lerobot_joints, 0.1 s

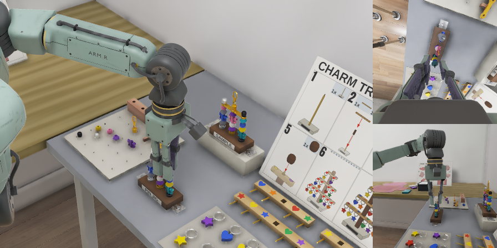R joints -48 108 84 123 -108 -85 -165, 605 -109 100, 0 0 -100, 100 0 0, 22. Torso joints 611. Base. Camera -168 -657 935, 67 43 -61, 56 -83 2
{"j1.pos": -47.9, "j2.pos": 108.1, "j3.pos": 83.9, "j4.pos": 123.0, "j5.pos": -108.2, "j6.pos": -85.3, "j7.pos": -165.1, "grip.pos": 18, "t1.pos": 611.3, "forward.pos": 0.0, "left.pos": 0.0, "turn_left.pos": 0.0}

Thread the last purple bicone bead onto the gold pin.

{"j1.pos": -50.1, "j2.pos": 109.6, "j3.pos": 80.7, "j4.pos": 121.3, "j5.pos": -111.3, "j6.pos": -87.5, "j7.pos": -162.9, "grip.pos": 18, "t1.pos": 612.1, "forward.pos": -0.2, "left.pos": 0.0, "turn_left.pos": 0.0}
